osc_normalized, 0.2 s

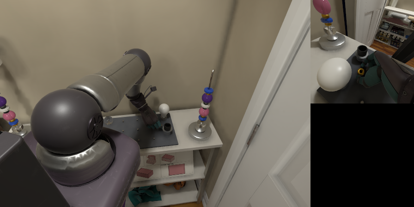R 571 -29 23, 29 -37 -88, -79 -61 0, 17, tips 15 25 124, 16 69 125, 6 44 74, -10 40 66, -21 39 59. Base. Camera -117 -219 765, 74 23 -64, 30 -95 0

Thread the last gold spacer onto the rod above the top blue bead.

[0.001, -0.003, -0.001, 0.000, 0.000, 0.000, 0.60, 0.000, -0.016, 0.007, -0.006, 0.016, 0.004, 0.000, 0.000, 0.007, 0.000, 0.000, 0.000, 0.000, 0.000, 0.000, 0.000, 0.000, 0.000]
